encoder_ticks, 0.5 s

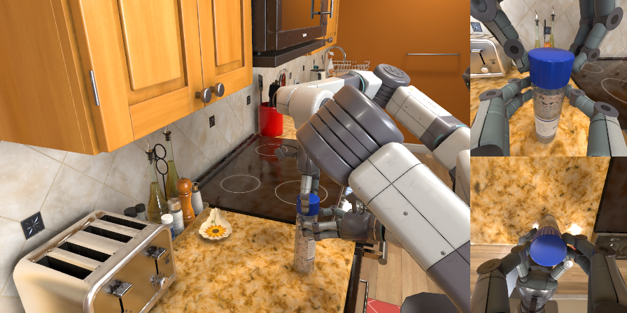R joints -49 134 76 111 -65 90 -31, 424 -106 199, 1 0 -100, 8 -100 0, 44, tips 0 -32 144, 12 28 146, -12 30 146. L joints 137 -14 -107 121 -134 97 41, 417 -104 152, 96 -20 -20, -20 -98 0, 43, tips 0 30 145, 12 -30 146, -12 -29 146. Torso joints 225. Camera 282 602 610, 39 -84 -38, -91 -41 -4
1496,3578,2915,3312,1304,3076,1691,44,0,-32,144,12,28,146,-12,30,146,3612,1888,835,3430,525,3153,2517,43,0,30,145,12,-30,146,-12,-29,146,225

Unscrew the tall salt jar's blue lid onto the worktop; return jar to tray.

1488,3579,2922,3312,1304,3077,1024,29,0,7,126,12,-6,132,-12,-4,133,3610,1889,833,3431,524,3151,2519,28,0,-10,125,12,2,134,-12,2,134,225
